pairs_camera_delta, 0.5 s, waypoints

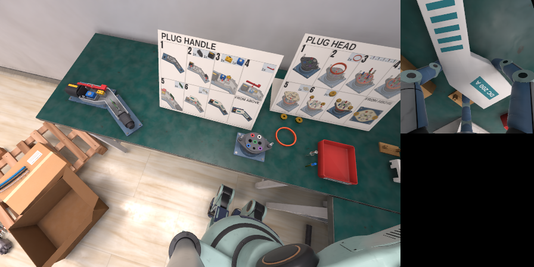R 820 141 590, 0 36 93, -100 7 -3, 91, tips 0 -55 147, 51 28 146, -42 21 146. Base. Camera 642, 0 -36 -93

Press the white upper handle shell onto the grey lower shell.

position x=-1 y=-40 z=-102 rotation rx=+0.0 ry=-0.5 rz=-0.6 grip=-15 thumb thumb_x=+0 thumb_y=+16 thumb_z=-2 index index_x=-32 index_y=-21 index_z=-6 middle middle_x=+25 middle_y=-1 middle_z=-5 | base forward=+0 left=-1 turn_left=+0.0
